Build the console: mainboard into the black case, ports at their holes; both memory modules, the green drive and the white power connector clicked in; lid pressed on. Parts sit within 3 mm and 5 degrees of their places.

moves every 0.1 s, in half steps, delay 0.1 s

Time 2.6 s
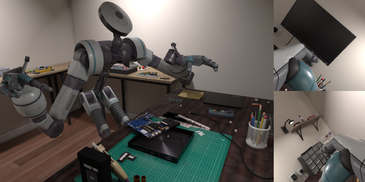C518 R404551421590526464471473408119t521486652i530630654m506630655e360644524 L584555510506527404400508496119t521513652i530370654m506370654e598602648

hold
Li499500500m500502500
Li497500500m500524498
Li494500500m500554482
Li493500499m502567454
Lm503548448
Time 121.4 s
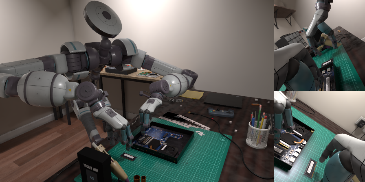C518 R478615427506600499584495446039t521517653i522598654m509555593e338546442 L503618456486592464533539586000t529445600i526441653m508446593e587590590

L472508446506500498500
L480510462504500499500
L489516480e491502476
L499518496
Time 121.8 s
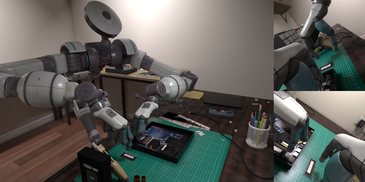C518 R477615427506600499584495446039t521517653i522598654m509555593e338546442 L497620446487594468534534587000t529445600i526441653m508446593e583591577

L501518502
L504512505
L505504506
L505500509
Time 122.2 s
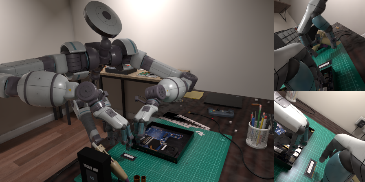C518 R478615427506600499584495446039t521517653i522598654m509555593e338546442 L498623445487594468534534588000t529445600i526441653m508446593e583592577

L505500509
hold
hold
L500500500
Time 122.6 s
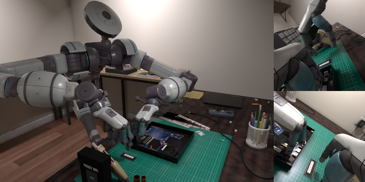C518 R478615427506600499584495446039t521517653i522598654m509555593e338546442 L498623447487594468534534588000t529445600i526440654m508446593e583592578

hold
Li500502500
L500494500
L498484497
L501480504497500500500i500501500
L507484518493500501500
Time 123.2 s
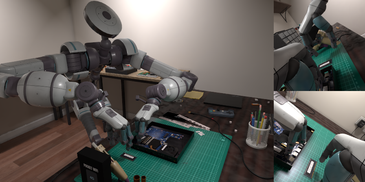C518 R478615427506600499584495446039t521517653i522598654m509555593e338546442 L498622447487594468534534588000t529446600i526441654m508446593e584591578

L516494533490500503500
L520496541488500504500
L522496544488500504500
L521498545487500506500
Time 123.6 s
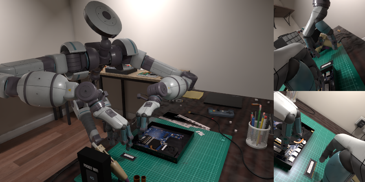C518 R478615427506600499584495446039t521517653i522598654m509555593e338546442 L501619452486592462534540585000t529445600i526441653m508446593e585593586

L517500535491500505500
hold
L502500503498500501500
L499502498
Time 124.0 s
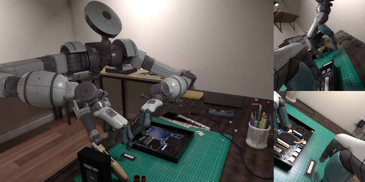C518 R478615427506600499584495446039t521517653i522598654m509555593e338546442 L504618458483589457532546582000t529445600i526441653m508446593e587595597

hold
L500498500
hold
hold
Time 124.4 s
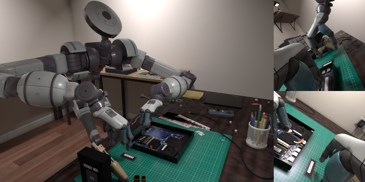C518 R478615427506600499584495446039t521517653i522598654m509555593e338546442 L504619458483588456532547582000t529445600i526441653m508446593e587595597

L502500499
hold
hold
hold
L501506502492506503500e504496512
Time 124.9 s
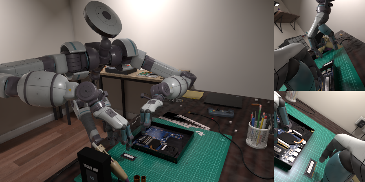C518 R478615427506600499584495446039t521517653i522598654m509555593e338546442 L504619458483588456532547582000t529445600i526441653m508446593e587595597

L501512502485512507500
L503518500479516509500
L502516499479516509500
L503510500487510506500
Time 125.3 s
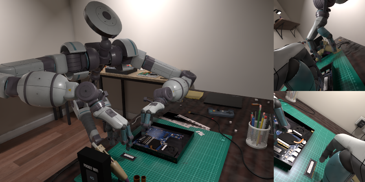C518 R478615427506600499584495446039t521517653i522598654m509555593e338546442 L504621458476583449536556574000t529445600i526441653m508446593e588594600

hold
hold
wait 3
L497502500
hold
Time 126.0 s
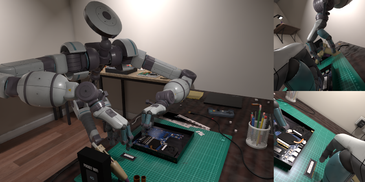C518 R478615427506600499584495446039t521517653i522598654m509555593e338546442 L504621458473580447537560571000t529445600i526441653m508446593e588593602

hold
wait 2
L500502500
L502504499498500501500
hold
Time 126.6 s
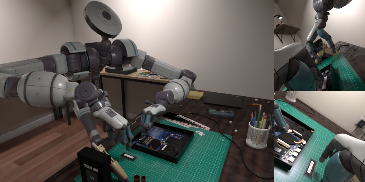C518 R478615427506600499584495446039t521517653i522598654m509555593e338546442 L504622458473580447537560571000t529445600i526441653m508446593e588594602

L500504500
L500504500501500502500
L500504500
L503504500
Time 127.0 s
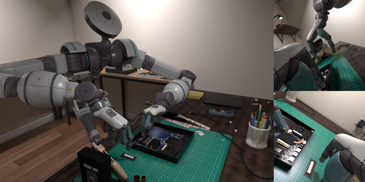C518 R478615427506600499584495446039t521517653i522598654m509555593e338546442 L504623458472580447537560571000t529445600i526441653m508446593e588594602

hold
L500504500
hold
hold
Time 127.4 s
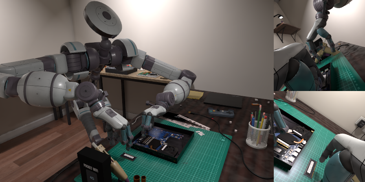C518 R478615427506600499584495446039t521517653i522598654m509555593e338546442 L504623458472580447537560571000t529445600i526441653m508446593e588594602

L500500500
hold
Li500501500
hold
Li500501500
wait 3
L500502503
hold
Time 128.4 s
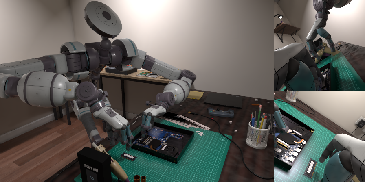C518 R478615427506600499584495446039t521517653i522598654m509555593e338546442 L504623458472580447537560571000t529445600i526441654m508446593e588594602

L501502504
hold
L500502503
L500500503
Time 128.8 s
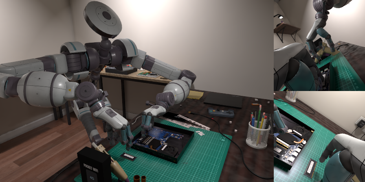C518 R478615427506600499584495446039t521517653i522598654m509555593e338546442 L504623458472580447537560571000t529445600i526440654m508446593e588594603

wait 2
L500502500i500502499
hold
Li501503499
hold
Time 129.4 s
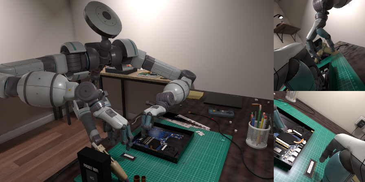C518 R478615427506600499584495446039t521517653i522598654m509555593e338546442 L504623459472580447537560571000t529445600i526440653m508446593e588594603

L503498500
L507494499i500503499
L513492497i500502499
L519494495499500498500i499500500
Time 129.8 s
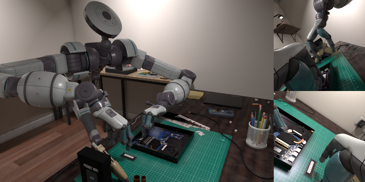C518 R478615427506600499584495446039t521517653i522598654m509555593e338546442 L505623459472580447537560571000t529445600i526442653m508446593e588594604

L516498495i500499500
Li500500501
Li500499500
Li500499500
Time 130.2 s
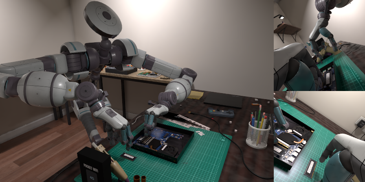C518 R478615427506600499584495446039t521517653i522598654m509555593e338546442 L507622458472580446537560571000t529446600i526442653m508446593e589591604

hold
Li500501500
L500502500i500502500
L500504500i500501500
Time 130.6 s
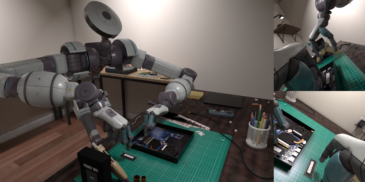C518 R478615427506600499584495446039t521517653i522598654m509555593e338546442 L507622458472580446537560571000t529445600i526440654m508446593e589591604

L500506500
L500506500i500499500
L500506500
L502504499501500502500
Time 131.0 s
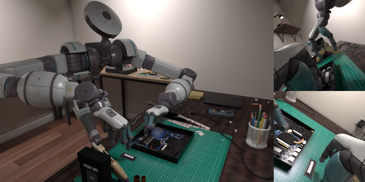C518 R478615427506600499584495446039t521517653i522598654m509555593e338546442 L507623458472580446537560571000t529446600i526440654m508446593e589591604

Li500499500
L500500500500500500500
hold
Li499498501
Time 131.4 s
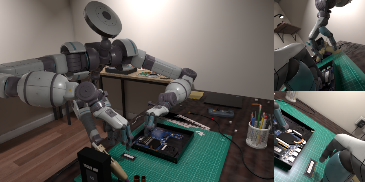C518 R478615427506600499584495446039t521517653i522598654m509555593e338546442 L507623458472580447537560571000t529446600i526440654m508446593e589591603

L500500500
hold
Li499500500
Li499500500
Li500501500
L498502501
hold
L497502502
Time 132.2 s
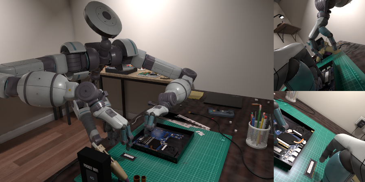C518 R478615427506600499584495446039t521517653i522598654m509555593e338546442 L507623458472580446537560571000t529445600i526440654m508446593e589591604

L500500503i500502499
L498502504
L501502504i500503499
L498502504
